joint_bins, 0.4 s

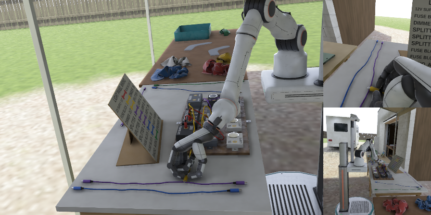R joints -60 55 90 79 -27 2, 499 637 -2, 5 50 -86, 100 -9 0, 0, tips 25 52 154, 26 81 157, 9 61 105, -14 57 94, -30 55 85. Torso joints 586. Base. Camera 318 1668 687, 21 -91 -36, -98 -18 -11

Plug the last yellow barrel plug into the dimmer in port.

128 128 128 128 128 128 0 129 133 125 129 124 124 128 128 124 128 128 125 128 128 125 128 128 128 128
